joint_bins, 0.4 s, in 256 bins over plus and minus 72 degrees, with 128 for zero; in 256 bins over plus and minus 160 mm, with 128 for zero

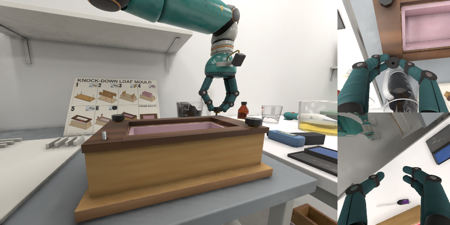R joints 120 124 -78 139 -63 96 -125, 269 -366 189, 1 0 -100, 98 -21 1, 40, tips 0 -29 145, 12 28 146, -12 28 147. L joints 123 11 -79 40 -78 95 157, 559 -98 141, 0 2 -100, -21 98 2, 21, tips 0 20 145, 12 -18 147, -12 -19 147. Torso joints 437. Base. Head 7 9. Camera 196 11 174, 98 11 -15, 12 -99 0

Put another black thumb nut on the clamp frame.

128 128 128 128 128 128 128 81 128 128 128 128 128 128 128 128 128 127 128 127 130 127 126 129 41 128 133 129 128 124 129 128 123 129 128 128 128 128 128 128
